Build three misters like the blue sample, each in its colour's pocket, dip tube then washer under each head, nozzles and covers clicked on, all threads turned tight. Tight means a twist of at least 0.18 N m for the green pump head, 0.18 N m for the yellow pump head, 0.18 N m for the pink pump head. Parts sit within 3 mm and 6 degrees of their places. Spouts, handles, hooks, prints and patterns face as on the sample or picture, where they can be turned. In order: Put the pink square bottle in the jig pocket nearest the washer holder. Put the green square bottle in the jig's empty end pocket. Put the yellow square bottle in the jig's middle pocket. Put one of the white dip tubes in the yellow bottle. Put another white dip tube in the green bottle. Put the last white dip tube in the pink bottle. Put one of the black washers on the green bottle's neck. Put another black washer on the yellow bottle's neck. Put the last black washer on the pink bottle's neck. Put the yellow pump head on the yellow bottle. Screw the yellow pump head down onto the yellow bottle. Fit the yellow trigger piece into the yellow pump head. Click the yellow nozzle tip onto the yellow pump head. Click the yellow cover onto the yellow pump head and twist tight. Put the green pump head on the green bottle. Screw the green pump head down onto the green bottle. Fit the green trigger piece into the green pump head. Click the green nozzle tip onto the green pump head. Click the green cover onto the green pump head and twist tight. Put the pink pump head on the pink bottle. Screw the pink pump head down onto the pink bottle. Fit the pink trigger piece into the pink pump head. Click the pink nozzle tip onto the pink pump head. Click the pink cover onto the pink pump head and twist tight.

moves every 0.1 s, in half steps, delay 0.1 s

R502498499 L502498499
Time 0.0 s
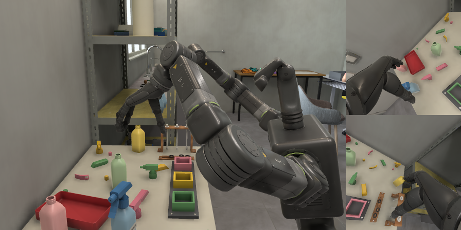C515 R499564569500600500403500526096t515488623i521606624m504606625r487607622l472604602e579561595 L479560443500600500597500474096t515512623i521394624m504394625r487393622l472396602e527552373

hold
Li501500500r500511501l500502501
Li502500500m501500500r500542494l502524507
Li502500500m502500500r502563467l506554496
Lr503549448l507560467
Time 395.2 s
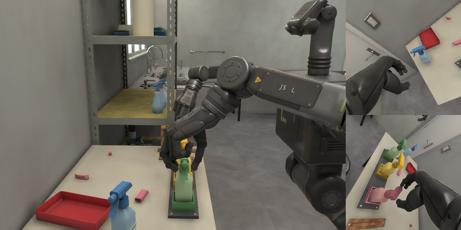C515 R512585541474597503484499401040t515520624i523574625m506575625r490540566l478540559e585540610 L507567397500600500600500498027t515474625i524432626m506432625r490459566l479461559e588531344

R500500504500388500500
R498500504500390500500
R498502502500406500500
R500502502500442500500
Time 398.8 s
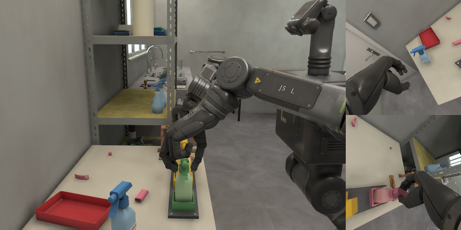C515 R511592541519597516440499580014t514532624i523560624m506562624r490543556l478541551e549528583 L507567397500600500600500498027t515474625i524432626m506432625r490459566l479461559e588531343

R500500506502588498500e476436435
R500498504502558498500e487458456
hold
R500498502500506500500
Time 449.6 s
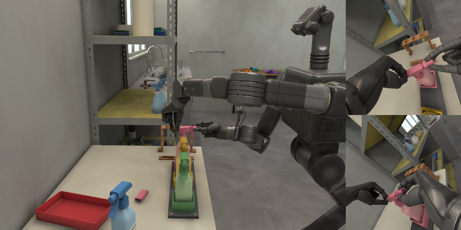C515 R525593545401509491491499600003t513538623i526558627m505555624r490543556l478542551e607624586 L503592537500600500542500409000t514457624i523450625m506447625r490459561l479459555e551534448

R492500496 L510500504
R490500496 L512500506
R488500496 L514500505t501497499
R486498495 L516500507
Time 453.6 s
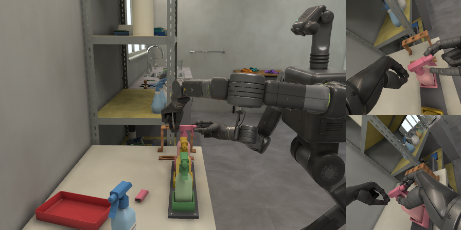C515 R525594545401509490490499600031t515527625i525575625m506570624r490540563l479539557e607624586 L503592537500600500541500409000t514457624i524450625m506447625r490459561l479459555e551534448

Ri496492499l500500502
Ri499494500m501500501
R504498500i501498501m499496500
R506498500i502500502m499495500
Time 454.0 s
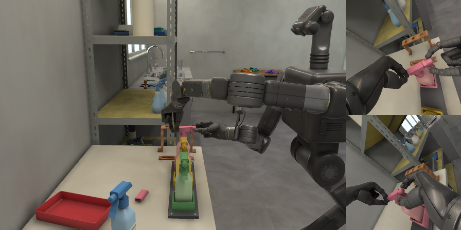C515 R525594545401509490490499600029t515526625i522567624m507572625r490540566l478539559e607624586 L503592537500600500541500409000t514457624i524450625m506447625r490459561l479459555e551534448

hold
Ri501500500
hold
hold
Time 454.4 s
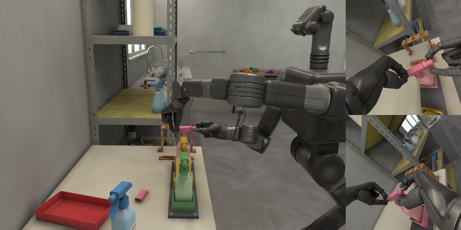C515 R526594545401509490490499600027t515526625i524568625m507568625r490540566l478539559e608624586 L503592537500600500541500409000t514457624i524450625m506447625r490459561l479459555e551534448

hold
R518496501 L502484500t501500500i500499500m500499500l500500501
R532492505 L500468498500502500500t501512502i501488502m501488502r499500502l500501502
R537478515e508502514 L506454488500512500500t501525501i501478501m500477501r500502503l500501504
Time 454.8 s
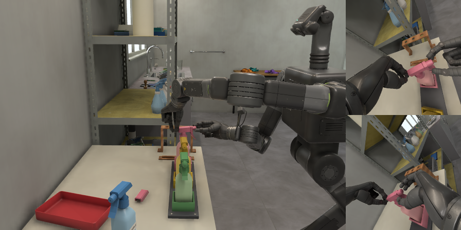C515 R528593545401509490490499600027t515526625i524568625m507568625r490540566l478539559e609624586 L503590536500600500541500409000t515460624i524446626m506444625r490459561l479460556e551533448

R525460525500500500500e497496518 L519450471500524500500t500527500i500477500m500476500r500502504l500501504
R494432544502492492500e473486527 L540462449500548500500i499481498m500484499r500501503
R466410559503482480500 L558474430500570500500i499490499
R452402566507470468500e447476522 L563490426500578498500r500499501e512532450
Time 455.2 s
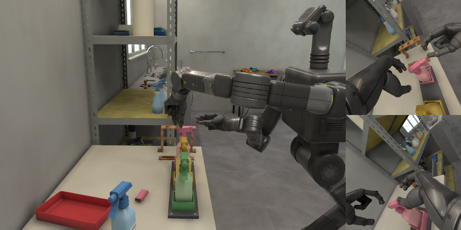C515 R528582553402515485485499599027t515526625i524568625m507568625r490540566l478539559e605622591 L509582528499600500513500401051t515486624i524421625m506420625r490460565l478461559e553535440

R452408562511460460500e438472506 L560494434500576498500e509526466
R454414558514452453500e414452513 L558496440500572498500e507520476
R458418554520448453500 L556498440500570498500e509518476
R458420550526446453500 L556500440500566498500
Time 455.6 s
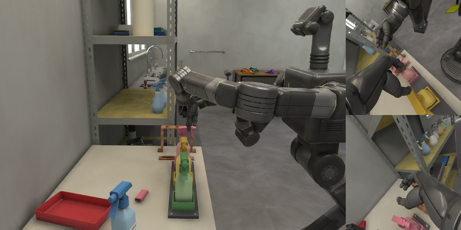C515 R519566564420545461455499589027t515526625i524568625m507568625r490540566l478539559e589613595 L521581515500600500463500407053t515487624i524420625m507419625r490460566l479461559e555539433

R458422548534444453500e390382552 L554502444498558498500
R458422546538442455500e411352591 L546498452498542500500
R460420549544440456500e438332616 L535496461498528500500
R466420555549440460500e466320617 L523498479500516498500
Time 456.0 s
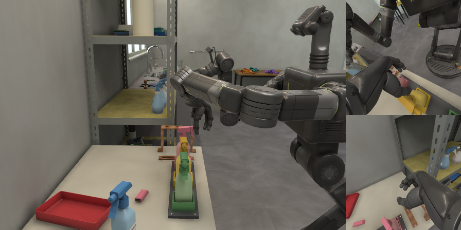C515 R511552573457577452424498565027t515526625i524568625m507568625r490540566l478539559e571585611 L529582505499600500437500423053t515487624i524420625m507419625r490460566l479461559e558541428

R476420557553438464500e488322601 L512498492
R504444550551444470500e513354586
R537474537549450478500e535392575
R577514513552450486500e557428578
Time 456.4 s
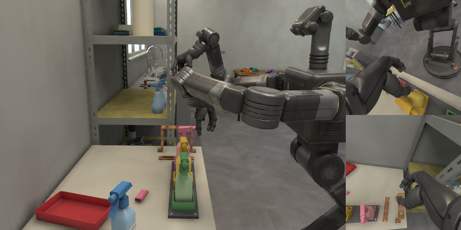C515 R513541584491596473405499530027t515526625i524568625m507568625r490540566l478539559e572555629 L530582504501600500434501425053t515487624i524420625m507419625r490460566l479461559e558541428

R604542498552450490500e567446574
R622560490540462493500e583456577
R626562489522478495500e595458575
R628556499e601474568
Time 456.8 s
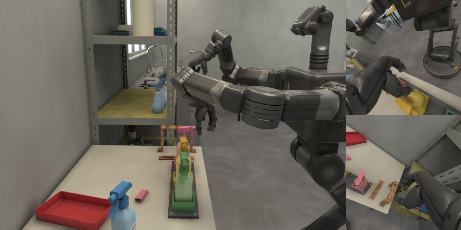C515 R535551584499600500400499505027t515526625i524568625m507568625r490540566l478539559e587545644 L530582504501600500434501425053t515487624i524420625m507419625r490460566l479461559e558541428

R622542512e598488556
R595514523e582496541
R563494528
R531488519
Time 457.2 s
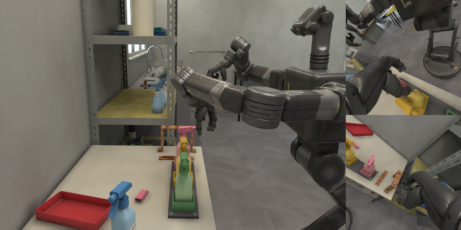C515 R553556588499600500400499504027t515526625i524568625m507568625r490540566l478539559e601544652 L530582504501600500434501425053t515487624i524420625m507419625r490460566l479461559e558541428

R512494506
hold
hold
hold
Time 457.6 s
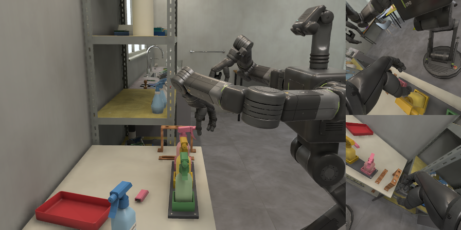C515 R555555589500600500400500504027t515526625i524568625m507568625r490540566l478539559e606543654 L530582504501600500434501425053t515487624i524420625m507419625r490460566l479461559e558541428

hold
hold
R500496496
hold
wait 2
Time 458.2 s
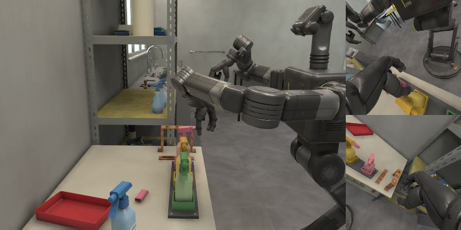C515 R555555589500600500400500504027t515526625i524568625m507568625r490540566l478539559e605543653 L530582504501600500434501425053t515487624i524420625m507419625r490460566l479461559e558541428

hold
B506500500
B518500500
B531500500
B542500501
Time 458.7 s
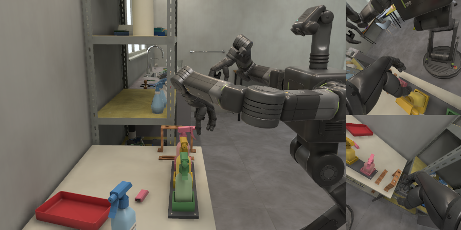C515 R553554589499600500400499504027t515526625i524568625m507568625r490540566l478539559e599543654 L528581504500600500434500425053t515487624i524420625m507419625r490460566l479461559e551541428

B550500501
B557501501
B560501500
B559500500
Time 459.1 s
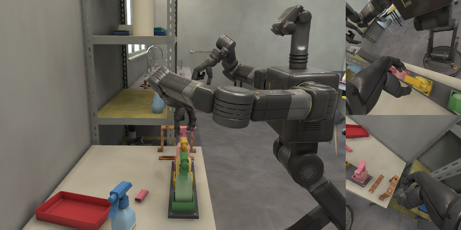C515 R532555590500600500400500503027t515526625i524568625m507568625r490540566l478539559e582543654 L508582504501600500434500425053t515487624i524420625m507419625r490460566l479461559e535541429

B556500501
B549500501
B540500500
L508496498500500502500 B529500500
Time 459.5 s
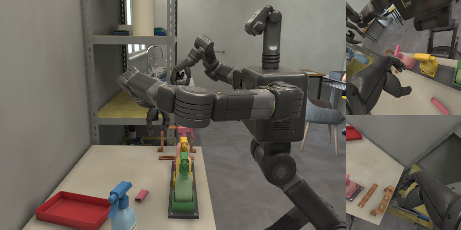C515 R506555590500600500400500503027t515526625i524568625m507568625r490540566l478539559e555543655 L481582505501600500434501424053t515487624i524420625m507419625r490460566l479461559e508541429

B516500500
hold
hold
hold
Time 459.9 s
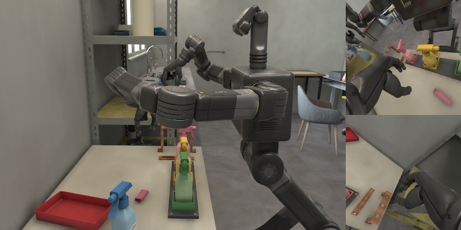C515 R501555590500600500400500503027t515526625i524568625m507568625r490540566l478539559e551543655 L476582505500600500434500425053t515487624i524420625m507419625r490460566l479461559e504541429

hold
hold
hold
hold
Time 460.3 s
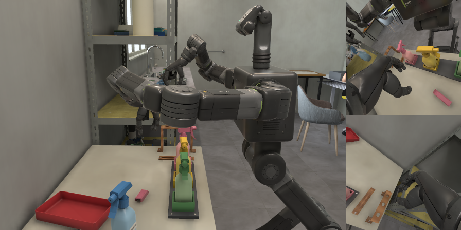C515 R501555590500600500400500503027t515526625i524568625m507568625r490540566l478539559e551543655 L476582505500600500435500424053t515487624i524420625m507419625r490460566l479461559e504541429

hold
hold
L502518488500510500500
L497544474500524500500
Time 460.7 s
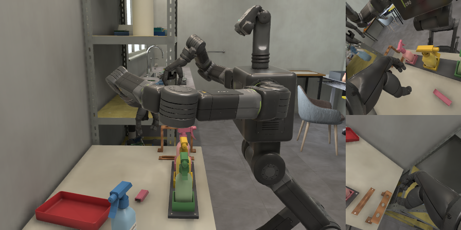C515 R501555590500600500400500503027t515526625i524568625m507568625r490540566l478539559e551543655 L476582505500600500434500425053t515487624i524420625m507419625r490460566l479461559e504542429

L495574458500550500500
L490592446500572500500e487540526
L492604440500590500500e483540539
L492604442500596500500e483538543
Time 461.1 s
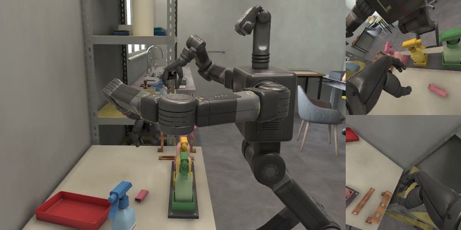C515 R501555590500600500400500503027t515526625i524568625m507568625r490540566l478539559e551543655 L475598497500600500411500454053t515487624i524420625m507419625r490460566l479461559e502550434

L494604446500594502500e485532541
L494606448498588502500e487520536
L495586460498566502500e493514524
L497566476500544500500e495518520
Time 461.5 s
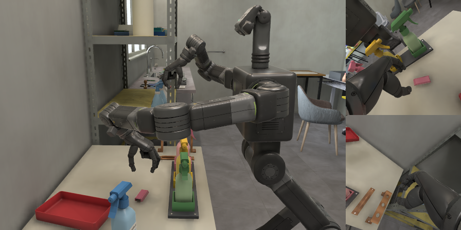C515 R501555591500600500400500503027t515526625i524568625m507568625r490540566l478539559e551543655 L473616487500600500400500508053t515487624i524420625m507419625r490460566l479461559e500554439

L500536488500520500500
hold
L502500498
hold
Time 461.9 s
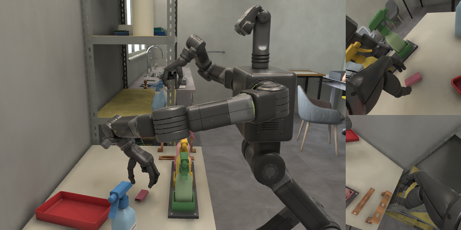C515 R501555590500600500400500503027t515526625i524568625m507568625r490540566l478539559e551543655 L473625484500600500404500527053t515487624i524420625m507419625r490460566l479461559e499557442

hold
hold
hold
L500498498
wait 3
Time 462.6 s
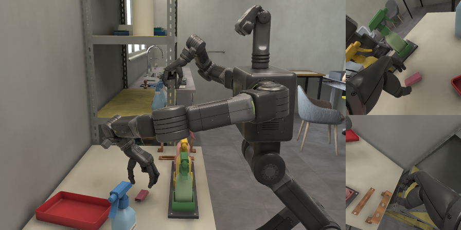C515 R501555591500600500400500503027t515526625i524568625m507568625r490540566l478539559e551543655 L473625484500600500404500527053t515487624i524420625m507419625r490460566l479461559e499557442

L502514498t500493500i500506500m500505500
L502528498t500488500i500511500m500511500
L502542498500502500500t500488500i500512500m500512500
L502542498t500489500i500513500m500512500
L502538498t500490500i500511500m500512500
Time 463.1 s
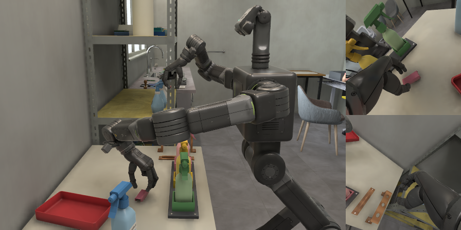C515 R501555591500600500400500503027t515526625i524568625m507568625r490540566l478539559e551543655 L473631484500600500404500528029t515475624i524432626m507431625r490460566l479461559e499561443

L502528498t500494500i500506500m500505500
L502516498t500500499i499502499m500500499
Lt502487496i499506498m499504498r500500499l500500499
Lt503477492i498511496m499510496r500500497l501500497
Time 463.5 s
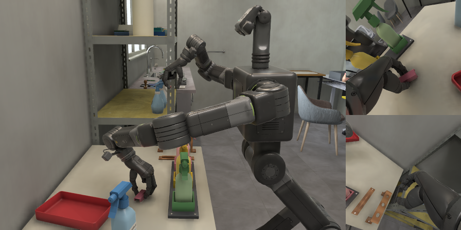C515 R501555591500600500400500503027t515526625i524568625m507568625r490540566l478539559e551543655 L473636484500600500404500528022t514473625i524437626m507436625r490460566l479461559e500563444

Lt504471489i498514495m499513495
Li498515495r500500497l501500497
Lt503472490r500500497
Li497515495m500513495r500500497l500500498
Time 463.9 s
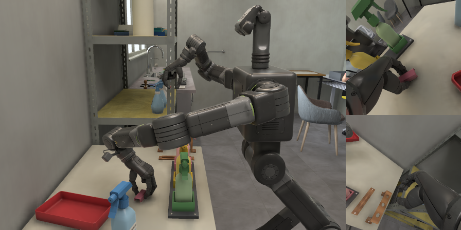C515 R501555591500600500400500503027t515526625i524568625m507568625r490540566l478539559e551543655 L473636484500600500404500528019t515471624i524437626m506436625r490460562l479461556e500563444

R500498496 L502490498r500500497l500500498
R500498492 L502476498
R500498492 L500450504500484500500m499513494r500499497l500499498e498474490
L502422514498458496500e498466486
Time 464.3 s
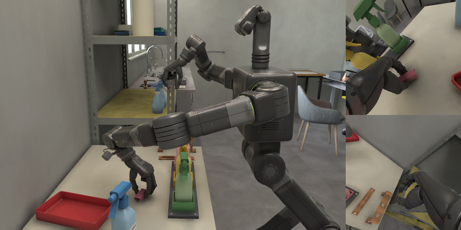C515 R501555590500600500400500503027t515526625i524568625m507568625r490540566l478539559e550543654 L473634484500600500404500527019t515471624i524437626m507437625r491460559l479460554e499561443

R502498496 L503406526496430492500e501464480
L505404532498412488500r499499499l500499499e507474470
L505408536500400486500e515478456
L505414534502394486500e520480441
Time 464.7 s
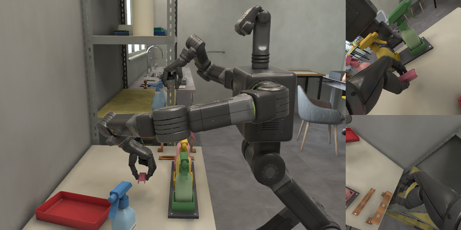C515 R500555590500600500400500503027t515526625i524568625m507568625r490540566l478539559e550543654 L473616490506600499402506479019t515471624i524437626m507437625r490459557l478459552e501555437

L507422534502392486500r500499499l500499499e532480427
L507426532506394488500e539480419
L507426534510396488500e549478414
L507426534512394490500e559474412
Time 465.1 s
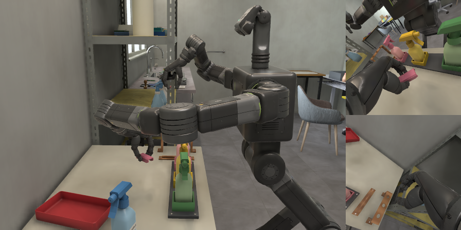C515 R500555589500600500400500503027t515526625i524568625m507568625r490540566l478539559e550543654 L474603496513599506435513425019t515471624i524437626m507437625r490458556l478458551e505551426

L509422536512396492500e563466418
L509418538512398494500e560454432
L511420538514410496500e550442450
L511426536512430500500e535440471
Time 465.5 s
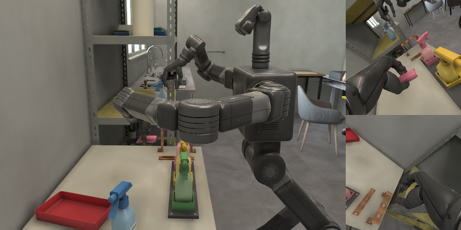C515 R500555589500600500400500503027t515526625i524568625m507568625r490540566l478539559e550543654 L475585505508597523509522403019t515471624i524437626m507437625r490458556l478458551e519541409

L509448526508456500500e521456483
L504472514504478500500e510476496
Le504490498
L500500498
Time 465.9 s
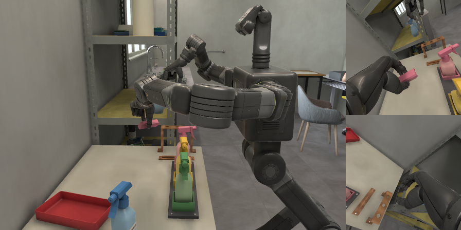C515 R501555589500600500400500503027t515526625i524568625m507568625r490540566l478539559e549543654 L476576510501596528535526410019t515471624i524437626m507437625r490458556l478458551e522535407

hold
hold
B495495500
B485487500
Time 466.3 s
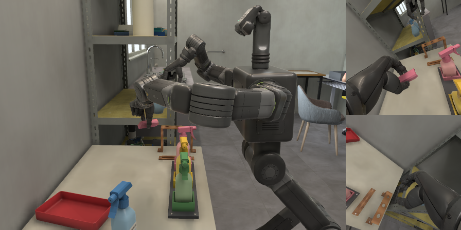C515 R500555589500600500400500503027t515526625i524568625m507568625r490540566l478539559e550543655 L476576510501596529535526410019t515471624i524437626m507437625r490458556l478458551e522535407

B474476501
B464467501
B457461501
B455459501
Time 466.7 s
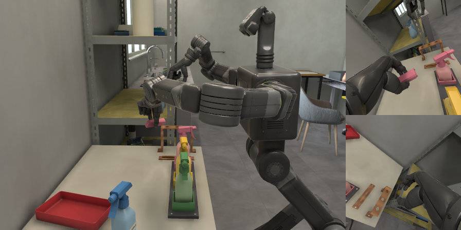C515 R512555599500600500400500503027t515526625i524568625m507568625r490540566l478539559e565543667 L488577519501596529535527410019t515471624i524437626m507437625r490458556l478458551e537535419

B456459501
B460463501
L494502496 B468471500
B478480500
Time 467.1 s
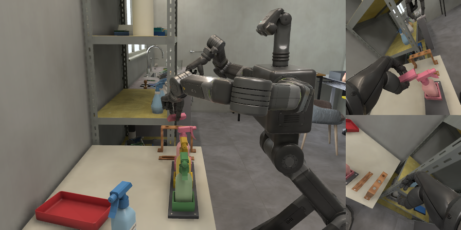C515 R531555616500600499400500503027t515526625i524568625m507568625r490540566l478539559e580543681 L507576536501596528535526410019t515471624i524437626m507437625r490458556l478458551e554535434

B488490500
hold
hold
hold
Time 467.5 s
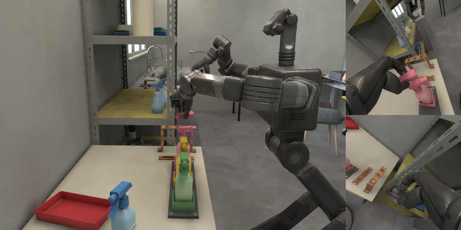C515 R535555619500600500400500503027t515526625i524568625m507568625r490540566l478539559e583543683 L511576539501596528535526410019t515471624i524437626m507437625r490458556l478458551e557535436

hold
hold
hold
hold
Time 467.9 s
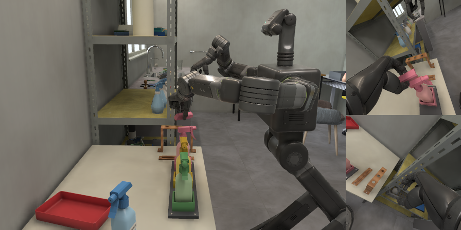C515 R535555619500600500400500503027t515526625i524568625m507568625r490540566l478539559e584543684 L511576539501596528535526410019t515471624i524437626m507437625r490458556l478458551e557535436

hold
L498510498
L498524500
L500530500
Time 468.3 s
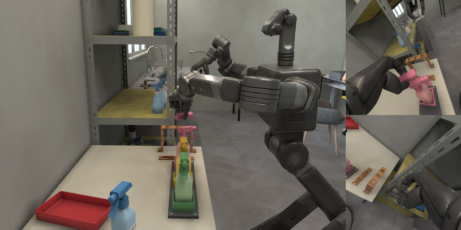C515 R535555619500600500400500503027t515526625i524568625m507568625r490540566l478539559e584543684 L511578539501596529535526410019t515471624i524437626m507437625r490458556l478458551e557536437

L500528500
L500518500
L500510500
hold
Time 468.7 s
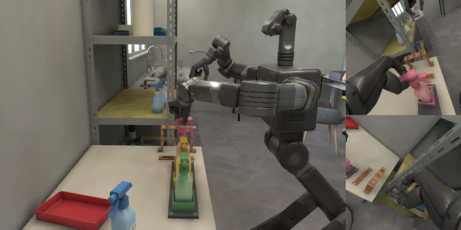C515 R535555619500600500400500503027t515526625i524568625m507568625r490540566l478539559e584543684 L511583539501596529535526410019t515471624i524437626m507437625r490458556l478458551e556538437

hold
hold
L502502498502500500500
L502506498504500498500
L502510498504500498500
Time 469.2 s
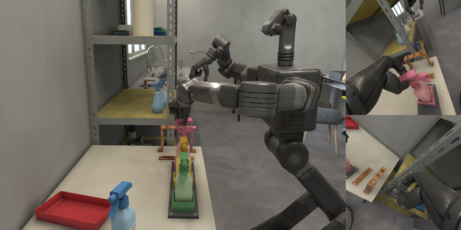C515 R535555619500600500400500503027t515526625i524568625m507568625r490540566l478539559e584543684 L511584539501596529535527410019t515471624i524437626m507437625r490458556l478458551e557539436

L500510500506502498500
L500512500506502498500
L500512500
L500510498502500500500
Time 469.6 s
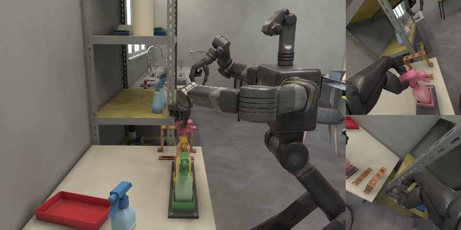C515 R535555619500600500400500503027t515526625i524568625m507568625r490540566l478539559e584543684 L511586539503594533535530411019t515471624i524437626m507437625r490458556l478458551e557542436

L502506500
L502504502
L502500506
L500498506
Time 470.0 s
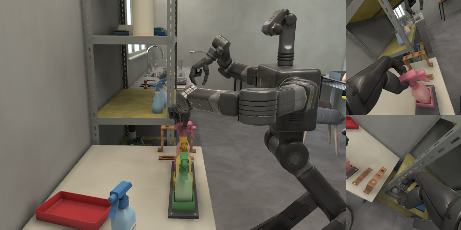C515 R535555619500600500400500503027t515526625i524568625m507568625r490540566l478539559e584543684 L511587540503594533535530411019t515471624i524437626m507437625r490458556l478458551e556543436

L500500506496500498500
L500502506490500496500
L500504506484500496500e481472523
L500504504482500499500
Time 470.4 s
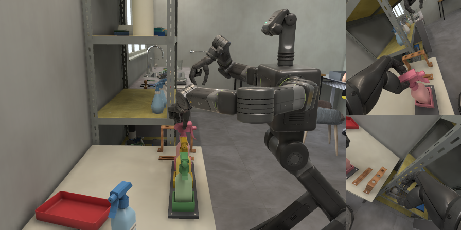C515 R535555619500600500400500503027t515526625i524568625m507568625r490540566l478539559e584543684 L511588541504595530535527410019t515471624i524437626m507437625r490458556l478458551e555541438

L502508504480498503500
L504510504482498507500
L506510504482498507500
L508506504480500505500
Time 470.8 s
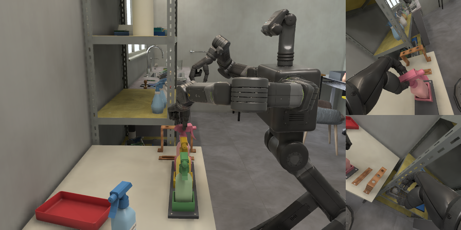C515 R535555619500600500400500503027t515526625i524568625m507568625r490540566l478539559e583543684 L511590541502599517536515408019t515471624i523437626m507437625r490458556l478458551e551534443

L508504504482500503500e489466522
L500498498508500500500e504514492
Le510524484
L496498492
